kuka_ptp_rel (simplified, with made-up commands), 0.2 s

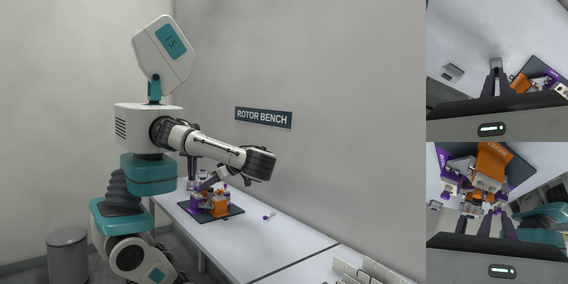R joints 70 65 -88 124 -57 58 -73, 264 -87 822, -34 70 -63, -90 -43 2, 25. L joints 81 46 -90 130 -99 89 -54, 328 153 781, 0 0 -100, 66 -75 0, 11. Torso joints 262. Base. Camera -306 -1068 1232, 52 84 -18, 85 -52 3

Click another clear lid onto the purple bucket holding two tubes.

R: PTP_REL {A1 6.40, A2 4.88, A3 1.47, A4 3.29, A5 -3.37, A6 0.46, A7 15.29}
L: PTP_REL {A1 5.22, A2 -4.06, A3 3.33, A4 -0.08, A5 8.14, A6 2.82, A7 10.39}
L: GRIP(7.4)
SET_torso({t1 -2.2})
